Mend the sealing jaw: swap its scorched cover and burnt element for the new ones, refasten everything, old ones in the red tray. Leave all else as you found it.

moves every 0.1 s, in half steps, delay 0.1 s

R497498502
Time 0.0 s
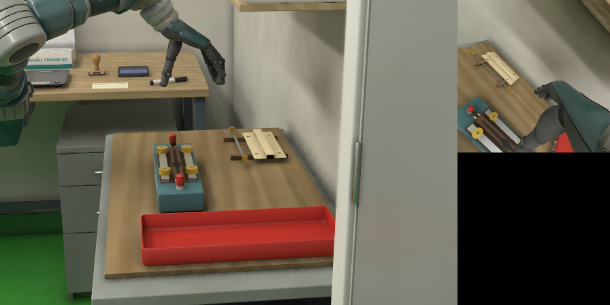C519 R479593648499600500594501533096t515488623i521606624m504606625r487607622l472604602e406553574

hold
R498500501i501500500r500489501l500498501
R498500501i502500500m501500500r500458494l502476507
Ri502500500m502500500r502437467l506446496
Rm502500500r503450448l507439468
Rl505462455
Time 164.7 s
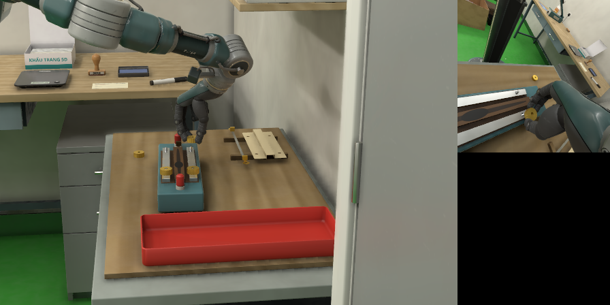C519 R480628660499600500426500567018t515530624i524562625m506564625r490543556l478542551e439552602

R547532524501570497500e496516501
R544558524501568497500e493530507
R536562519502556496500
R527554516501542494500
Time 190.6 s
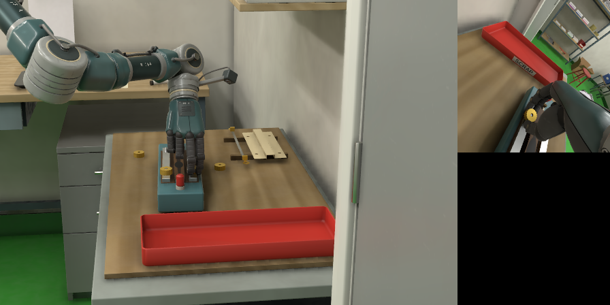C519 R481633624499600500513500401020t515528624i524562625m507563625r490540566l479540559e420574591

R497498502r500500497l500500497
Ri498489497m500492497r500500497
R497498502500494500500r500500497l501501498
R498498501500460500500t501516496r500500497l501501498
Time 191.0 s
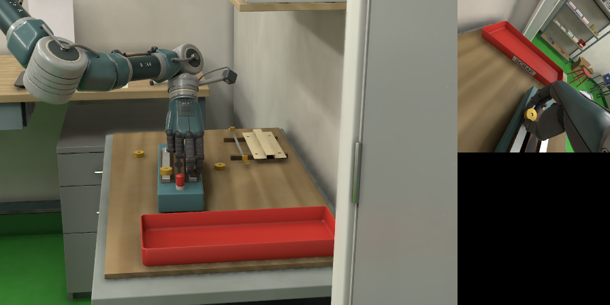C519 R481633624500600500513500401018t515529624i524562626m506562625r490540562l479540556e420574591

R498498501500418500500e472460442
R498498501500394500500t500511497i499492497m500496498r500501497l500500498
R499498503500388500500t500513496m500495498l500500498
R499498503500388500500t499515496i498491497r500501498l500500498
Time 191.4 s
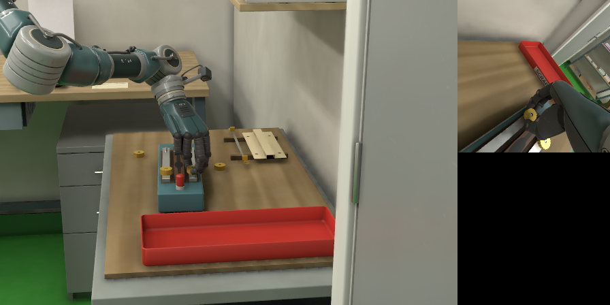C519 R481633624499600500566501425018t516529624i524561625m506561625r490540559l479541554e415567582

R498498504500388500500t500517495i498491497m500494498r500501498l500501498
R498498504500388500500e455438450
R497500502502392499500m500493497r499501499
R497500502503404501500t500516495i498490497r499501499
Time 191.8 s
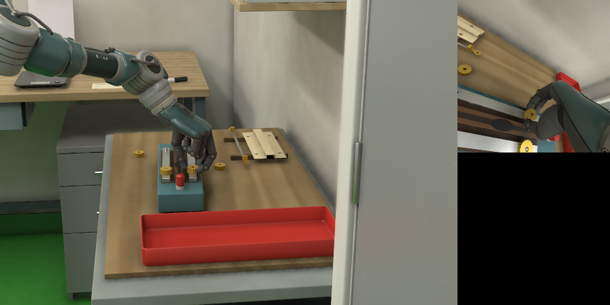C519 R481633625498600499600501496017t515529624i524561625m506562625r490541557l478541551e405556570

R497500502503416501500e497460488
R498500501502430499500
R498498501502442499500
R498498501500446500500
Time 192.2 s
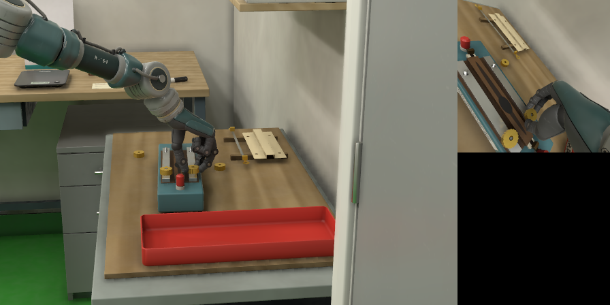C519 R481633625499600500586501551017t514529624i524560625m506562625r490542556l478542551e403547567

R498500501499446498500
R498500501499444498500
R498498501500442500500
R499500503500432500500e519532518
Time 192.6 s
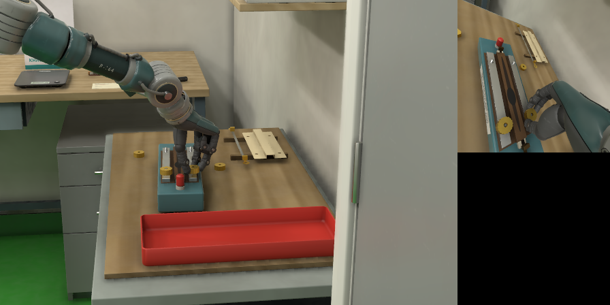C519 R481633625499600499560501580017t515529624i525561626m506562625r490542556l478542551e405546568

R499500503500412500500
R498500501500396500500
R498500501501390502500
R497500502501388502500
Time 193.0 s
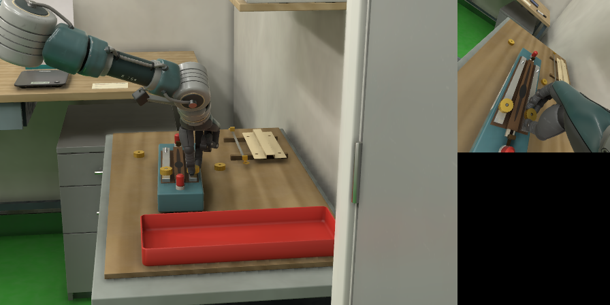C519 R481633624500600500500500600017t515529624i525561626m506562625r490542556l478542551e412553573

R497500502500388500500
R497498502500388500500
R497498502498386501500e570494578
R497498502498386501500t500510498i498494498m500496499r500501500
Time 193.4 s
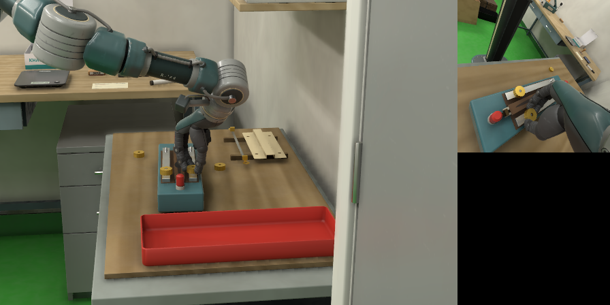C519 R481633624500600501428499569017t515529624i525560626m506561625r490542556l478542551e427558587

R497498502497386499500t500502500i500499500m500499500r500501500
R497498502497404499500t500499500i500501500m500501500r500499500e534492545
R498498501498446501500t499499500i500501500m500502500r500499500
R498500501498482501500t499498500i500502500m500503500
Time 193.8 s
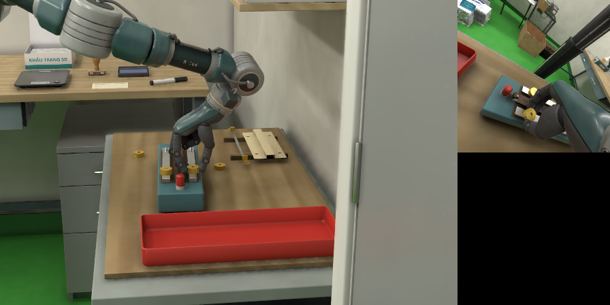C519 R481632624500600501400500504020t516527625i525562626m506562625r490542556l478542551e436555599

Rt499498500i500502500m500503500
Rt500495500i499508500m500506500r500499502l500499501
Rt500497500i499509499r500499504l501497503
R497498502498510501500t500499500i499508499l500498505
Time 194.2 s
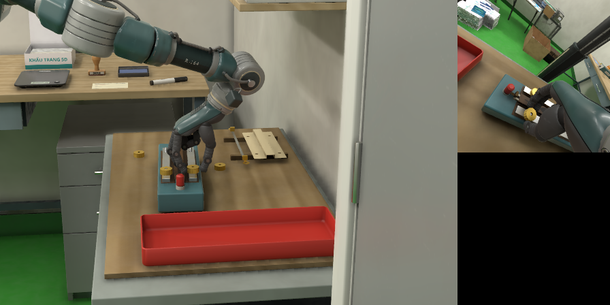C519 R481633624499600501400499501029t515524625i524567626m506568625r490541557l478541552e437555600

R497498502500550500500r500500506
R497498502499588498500i500499500l500500502
R497500499499608498500r500500504l501500502e462506449
R497498499500612500500i500497501
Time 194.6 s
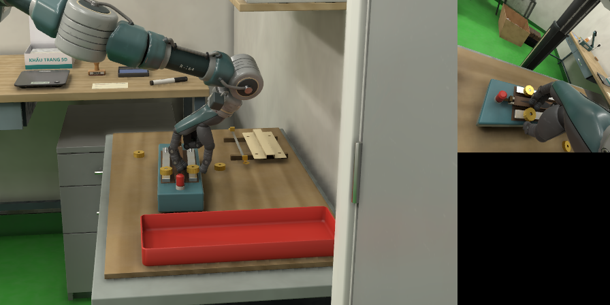C519 R481633625500600500409500542032t515524625i524572625m506570625r490540564l478539556e434556596

R498498501500612500500r500500502l501500502
R498498504500612500500l500500502e434494428
R498498504502612499500
R498500501501612497500i500501500
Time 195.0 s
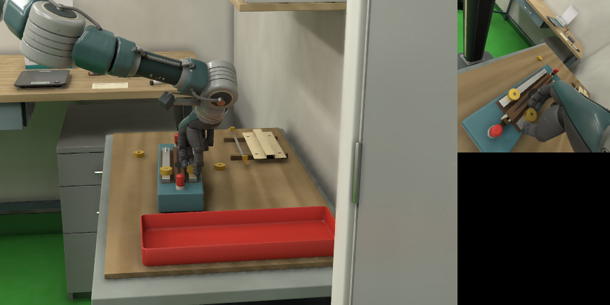C519 R481633624499600499468500595031t515524625i524569626m506570625r490540566l479539559e422556582

R498498501501610497500
R498498501499604498500e443468454
R499498503500588500500
R499498503501572497500
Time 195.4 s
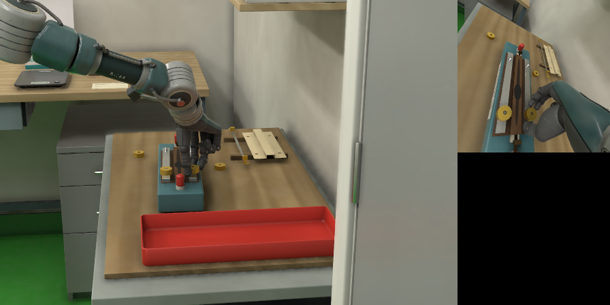C519 R481633624499600499543502590031t515524625i524570626m506570625r490540566l478539559e408551570

R498498504501564497500
R495498503502558499500
R496498505500554500500
R497500502500554500500
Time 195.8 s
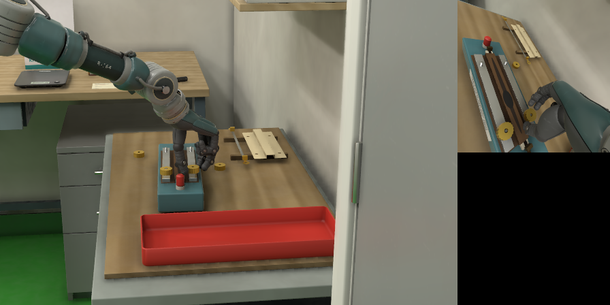C519 R481633625499600500578501562031t515524625i524570626m506570625r490540566l478539559e404547567

R498498504500560500500
R498500501500568500500
R500498500499582498500
R500498500499598498500t500501500i500499500
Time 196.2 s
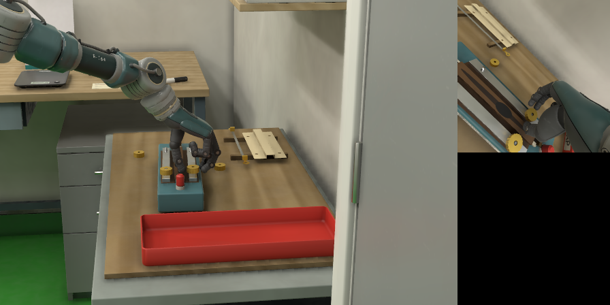C519 R481633625498600500598502522031t515524625i524570626m506570625r490540566l478539559e402550567

R501498502499608498500t500506500i500494500m500495500
R501498502499610498500
R498498501500612500500t500505500i500494500m500495500
R498500501498612501500t501500500i500494500m500495500
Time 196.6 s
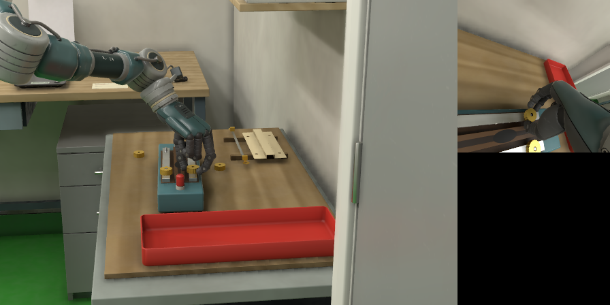C519 R481632624500600501585501448023t514527625i524565626m506565625r490540566l478539559e408560573

R498500501498612501500i500494500m500495500
R497500502499612503500i500493500m500495500e550548577
R494500502499584503500t501509498i499498499m500499499
R493500504498540504500t502516496i499496498m500497498r500500497l501500498
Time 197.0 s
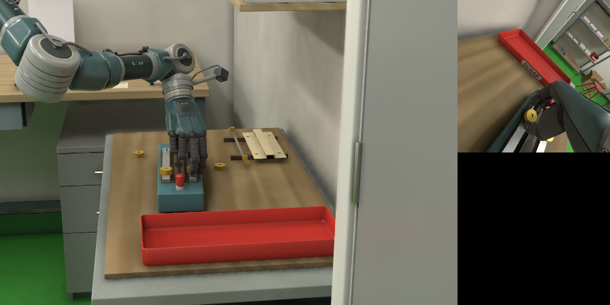C519 R482632624500600501522501402020t514526625i524560627m506562626r490540566l478539559e418572588

Rt502521494i498493497m500493496
Ri498491496m499492496r500500497l501501497
Rt501517495i498490496m499491496r500500497
R497500499500472500500r500500497l501500498
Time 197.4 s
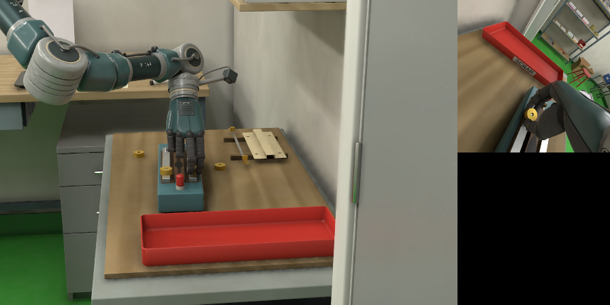C519 R482632624500600500513500401018t515529624i524561626m506563625r490540563l479540557e420574592

R497498499500428500500r500500497l500500498
R496498501500398500500
R497498499501388502500r500501497l500500498e452444426
R498498501500386500500
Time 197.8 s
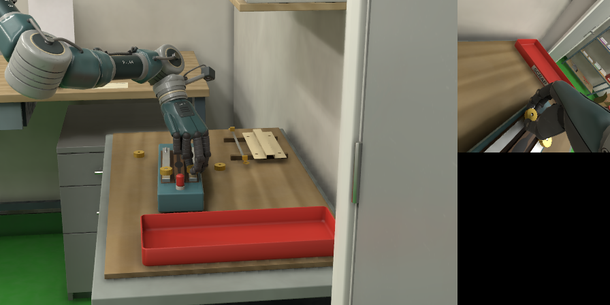C519 R481633624500600500561501420017t516529624i524560625m506562625r490540560l479540554e415570583

R498498501500386500500t499517494m500493497r500501497l500501498
R498498501500386500500
R498500501500388500500e465438458
R498500501500398500500t498517495r499501499l500501499
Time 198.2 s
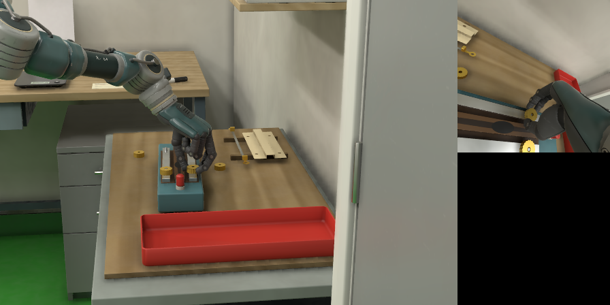C519 R481633625498600500599502489017t516529624i524560625m505562625r490541557l478541552e404558571

R498498501502412499500
R498498501502426499500
R500498500502438499500e511472498
R500498500502444499500
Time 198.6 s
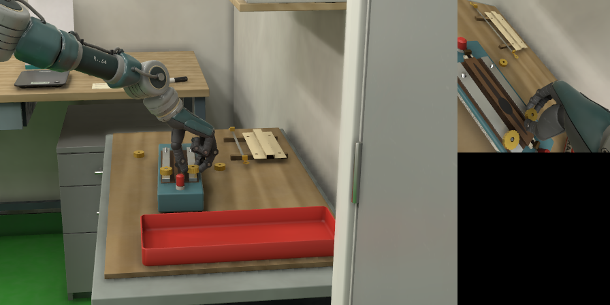C519 R481633625498600500588502548017t515529624i524560625m505562625r490542556l478542551e402549567

R500498500501448497500
R500500500499446498500
R500500500500442500500
R500500500500436500500e525514517
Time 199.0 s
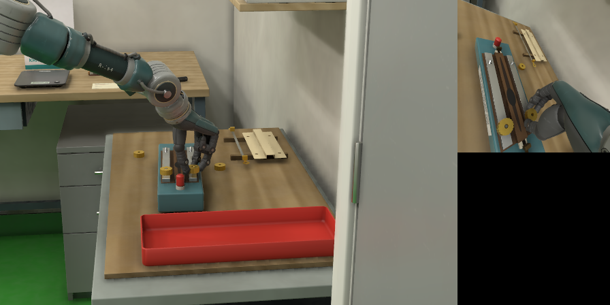C519 R480633625499600499563501578017t515529624i524560625m505562625r490542556l478542551e405547567

R501498502502422499500
R501498502502406499500
R501500502502394499500t498517495m501493497r500501499
R499500503500388500500e576526565
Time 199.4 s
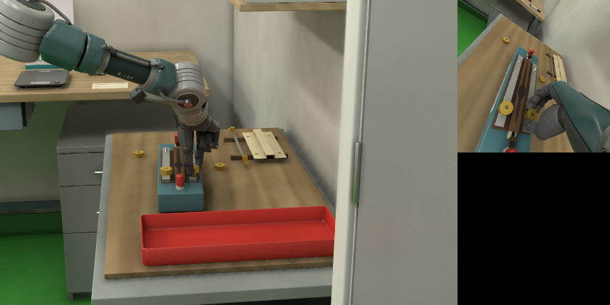C519 R480633624500600500508500600017t515529624i524560625m505562625r490542556l478542551e411551572

R499498503500388500500
R499498503500388500500
R499498503501388502500e573506582
R498498504500388500500
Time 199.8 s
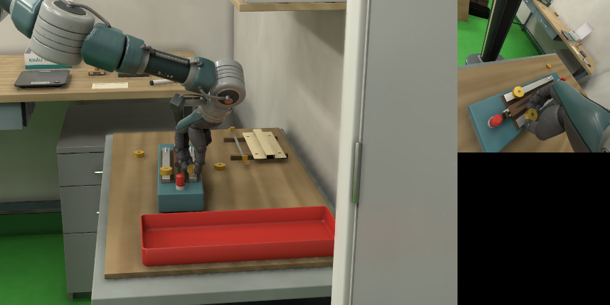C519 R481633624500600500433500574017t514529624i525560625m507562625r490543556l478542551e426555586

R498498504498386501500
R498498504498392501500
R498498504498428501500e525492534
R498498504500470500500
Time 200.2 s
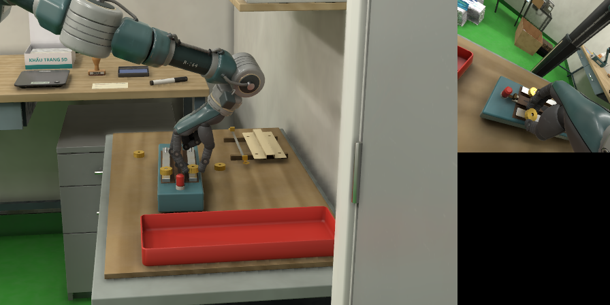C519 R481633624499600500400499507017t514529624i525560625m507562625r490543556l478542551e436555598

hold
hold
R498492504
R498484504t500515496i498493498m500494498
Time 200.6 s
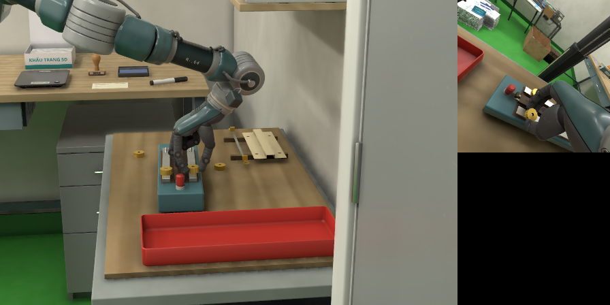C519 R481633624499600501400499501017t514529624i525560625m507563625r490543556l478542551e438554600

R498476504t500513496
R498474504t500512497i498494498m500494498
Rt500511497m500494498
R497492499t501511497
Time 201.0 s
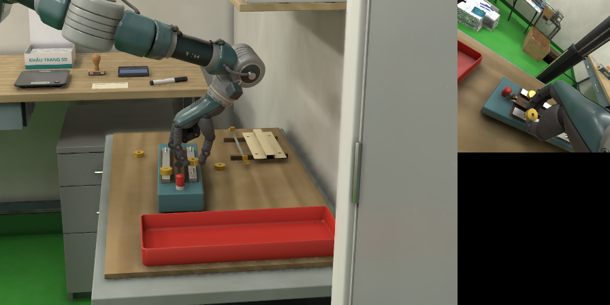C519 R481628624499600501400499501018t513529624i524560625m507563625r490543556l478542551e437552598

Ri498495498
hold
Rt502511498i499495499
hold
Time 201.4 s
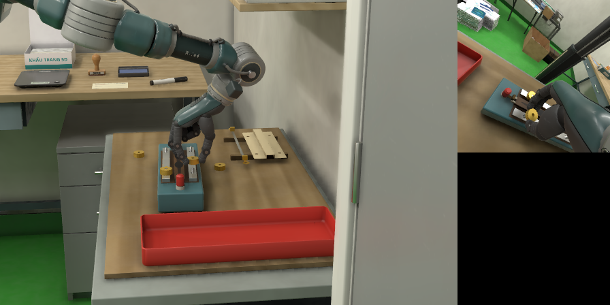C519 R481628624499600501400499501018t512529624i524560625m507564626r490543556l478542551e437552598

R490498499499508498500t503510498
R480494494499524498500
R460494486500546500500
R440496477502570499500e439494421
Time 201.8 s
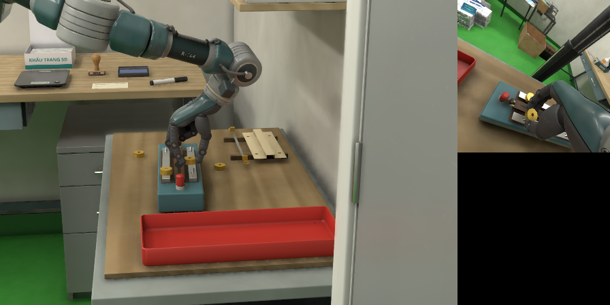C519 R479627623500600500401500513018t514529625i524560626m507563625r490543556l478542551e435552595

R428498473501584497500e416486404
R424498471502592496500
R422510472503592498500
R425530473503592498500
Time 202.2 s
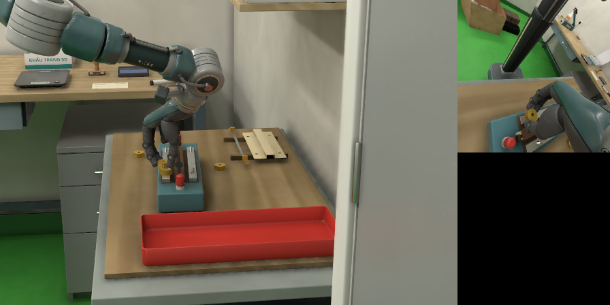C519 R464627617502600500426502567018t514529625i524560626m507563625r490543556l478542551e418549576

R431550476503584498500
R439562480503574498500
R454560485503556498500
R469546489502536499500
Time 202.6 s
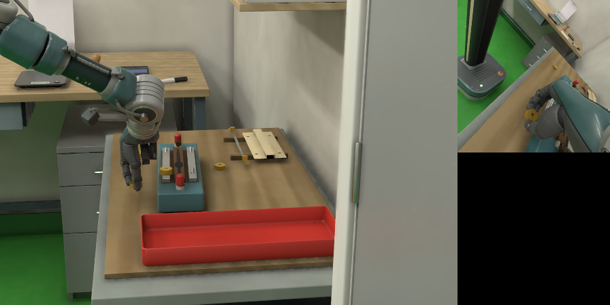C519 R450638612503600500475500597018t514529625i524560626m507563625r490543556l478542551e398545564

R482536495502520499500
R490530499
R494520502
R497508502
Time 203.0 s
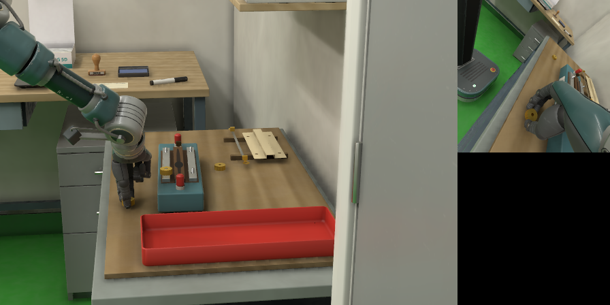C519 R447646611503600501488499599018t514529625i524560626m507563625r490543556l478542551e394546563

Rt501505499i499497499m500497499
Rt500501500i500501500m500501500
Rt500499500
Rt500498500i500502500m500502500
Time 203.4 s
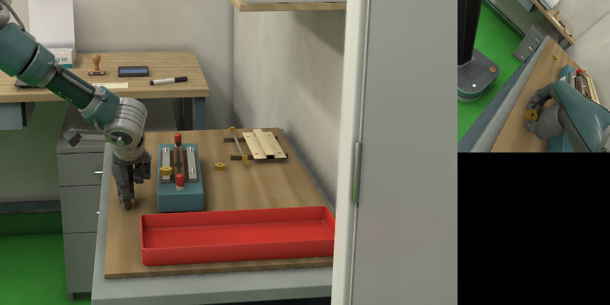C519 R447646611504600501488499599020t514528625i525561626m507564626r490543556l478542551e394546563

Rt500497500i500503500m500502500
Rt500497500i500504500m500503500
Rt501492500i500512500m500507499r500499504l501498502
Rt501491500i499512500m500505500r500499503l501497503
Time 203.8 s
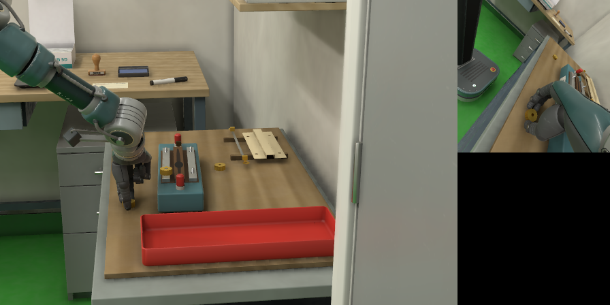C519 R447646611504600501488499599024t514527624i524563625m507567626r490543556l478542551e394547563

Rt501492500i499511500m500503500r500498507l500498505
Rt501495500i499507500r500499504
Rl500500503
Rt500501500m500499500r500500504l501500504
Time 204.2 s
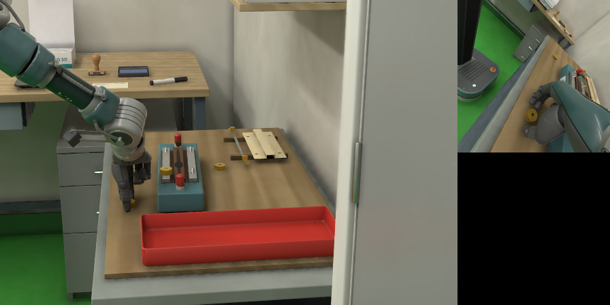C519 R447646611504600501488499599040t515519624i523575625m507572626r490541562l478539556e394547563

Rt500507499i500498500m500497499r500500503l501500502
Rt501512499i500495500m499495499r500500499l501501499
Rt501512499i500494500m499496499
R498490501t500507499r500500497l501500497
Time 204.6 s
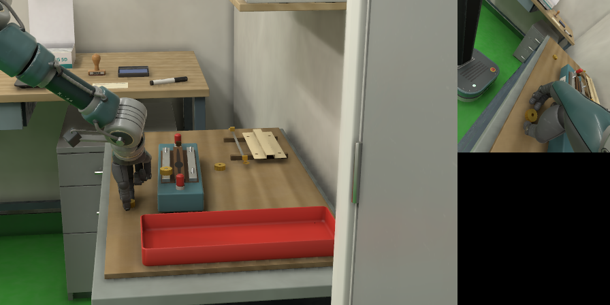C519 R447646611504600501488499599029t516527623i523574625m506568625r490541564l479539558e394547563

R498470501497504499500t499494501i501498500m500504501r500500502l500500502
R503454505500520500500t499491501m501505501r500499503l500500502
R503464505500524500500l500500502
R502484503500514500500t500497500m500501500r500500502l500500501
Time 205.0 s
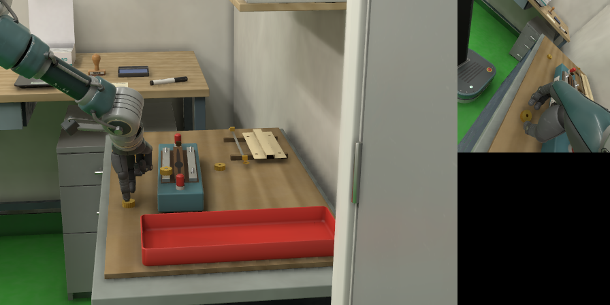C519 R448640611503600501496500600033t515523624i524571625m506571625r490540565l479539558e392543562

hold
Rl500500501
hold
hold
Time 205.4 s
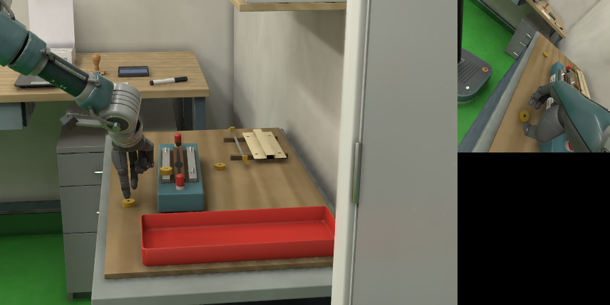C519 R448639611503600500500500600035t515522624i524571625m506572625r490540566l478539559e391542561

R496502501500492500500
R493508500500482500500
R499498503500502500500
R507476507502542499500
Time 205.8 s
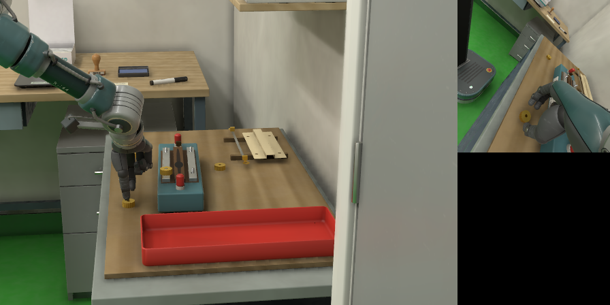C519 R448641611503600501493500600035t515522624i524571625m506572625r490540566l478539560e392543562

R512460511503570501500
R513460513503578501500
R516466513501572502500
R513474513501558502500
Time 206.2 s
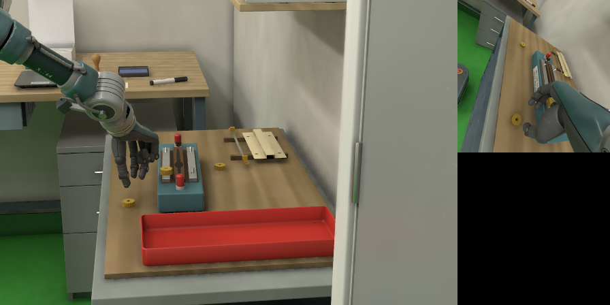C519 R451633613503600500540499591035t515522624i524571625m506572625r490540566l478539560e386537559

R512480511503546501500
R508482509503542501500
R507482510501540502500
R507486510501538502500
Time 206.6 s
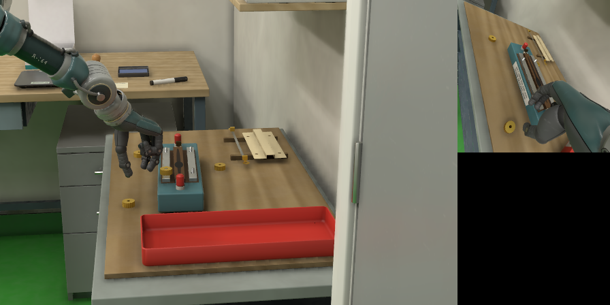C519 R453629615502600501569498573035t515522624i524571625m506572625r490540566l478539560e383534558

R507490510500538500500
R505496508500540500500
R508496509500540500500
R508498509501540502500
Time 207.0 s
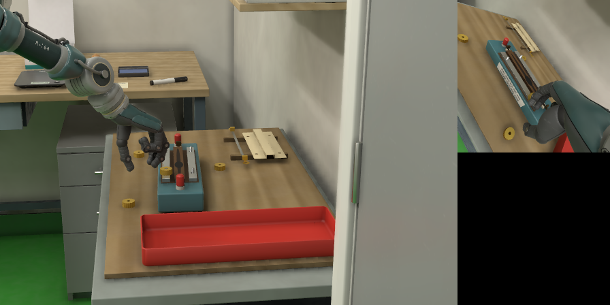C519 R455628616501600500586499551035t515522624i524571625m506572625r490540566l478539560e382534558

R511498510501550502500
R515496512502568499500
R519494514502580499500
R521494517500588500500e553546518
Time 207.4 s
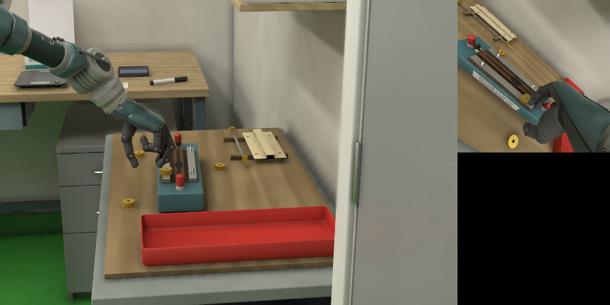C519 R458627618501600501599499512035t515522624i524571625m506572625r490540566l478539560e385537559

R523494516501592502500
R523494516501592502500
R520498516499592503500
R520498516498592504500
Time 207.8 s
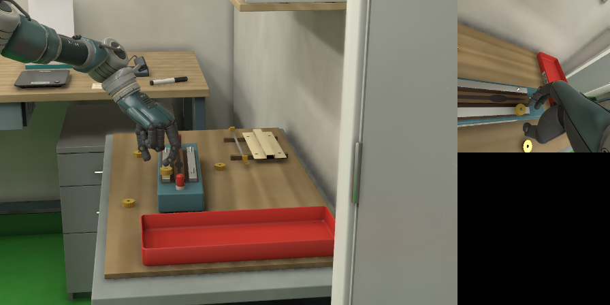C519 R463626621501600502586500449035t515522624i524571625m506572625r490540566l478539560e398549565

R516502513498578504500
R509514511499554503500e542534539
R502518506498530501500
R499510503
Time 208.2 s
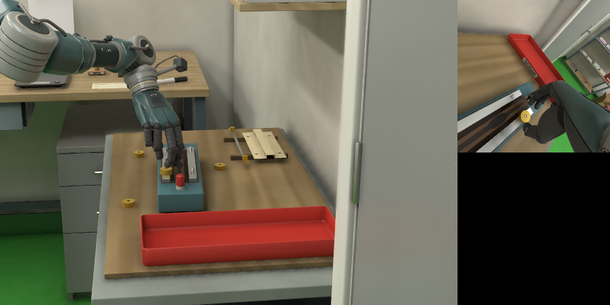C519 R467628623499600501551501414035t515522624i524571625m506572625r490540566l478539560e411560575

hold
hold
hold
R499508503
R498516501
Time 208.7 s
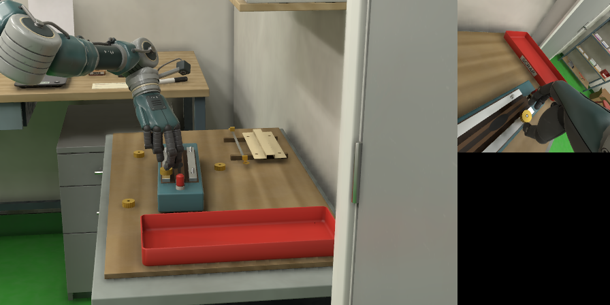C519 R467629623499600500549500413035t515522624i524571625m506572625r490540566l478539560e412561577

R497518502
R497516502
R498510504
hold
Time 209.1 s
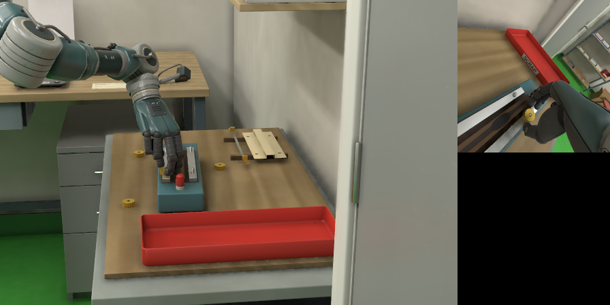C519 R467632623499600500549500413035t515522624i524571625m506572625r490540566l478539560e412563577

hold
R498500501t500502500i500498500m500497500
Rt500504500i500496500m500495500
Rm500495500
Rt500504500i500496500m500495500
